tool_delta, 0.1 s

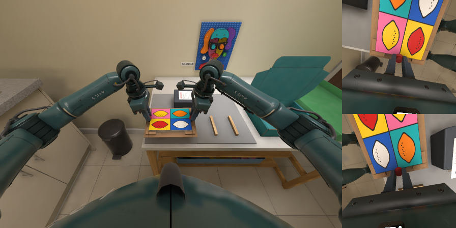R 96 386 364, -15 99 2, 0 -2 100, 17. L -99 387 363, 18 98 1, 0 1 -100, 17. Base. Head 0 46. Camera 500, 0 72 70, 100 0 0

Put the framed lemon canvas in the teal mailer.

R500501500500500500484 L501500500500500500483 B501490500
